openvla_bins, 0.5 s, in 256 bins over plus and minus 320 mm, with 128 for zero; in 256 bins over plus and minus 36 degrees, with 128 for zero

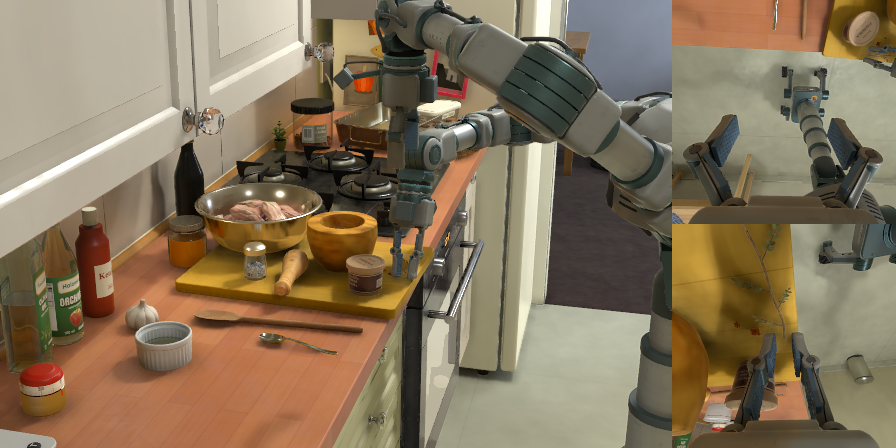R 127 85 1855, -12 99 5, 92 13 -38, 18. L 102 -99 1514, 1 94 34, 26 -33 91, 96. Base. Camera 741, -1 -94 -34

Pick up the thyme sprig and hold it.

128 129 128 128 128 128 0 128 128 128 128 128 128 255 128 128 128
